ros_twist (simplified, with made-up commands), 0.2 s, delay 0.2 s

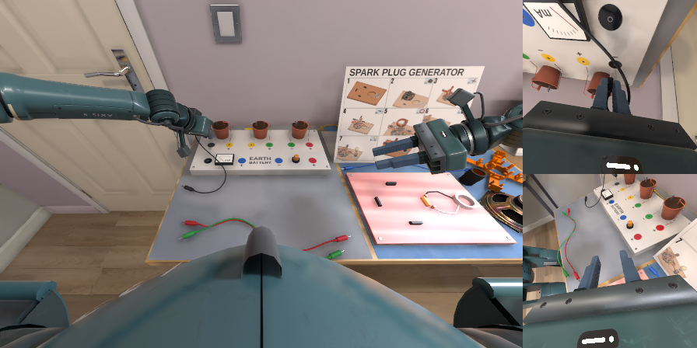R 405 -277 159, 21 80 -56, 97 -26 0, 36. L 598 184 82, 60 -17 -78, 24 97 -3, 10. Base. Head 0 49. Camera 108 0 439, 66 0 -75, 0 -100 0

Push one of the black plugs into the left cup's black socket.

right_twist: {linear: {x: 0.000, y: 0.000, z: 0.000}, angular: {x: 0.00, y: 0.00, z: 0.00}}
right_gripper: {position: 0.036}
left_twist: {linear: {x: 0.000, y: 0.000, z: 0.000}, angular: {x: 0.02, y: -0.02, z: 0.00}}
left_gripper: {position: 0.000}
cmd_vel: {linear: {x: 0.000, y: 0.000}, angular: {z: 0.00}}
head: {pan: 0.00, tilt: 0.00}
